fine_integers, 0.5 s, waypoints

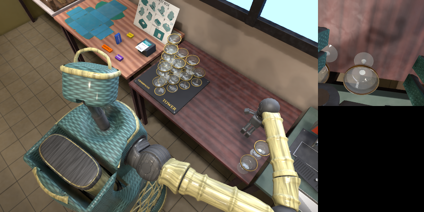R 581 -523 203, 1 2 -100, 96 -29 0, 112. Base. Camera -116 -419 1279, 42 33 -85, 57 -82 -3
58100,-52340,20318,-25101,-18715,-221,11168,0,0,0

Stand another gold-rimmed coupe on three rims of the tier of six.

55553,-63830,14001,-24427,-19623,-158,11167,3,1,1
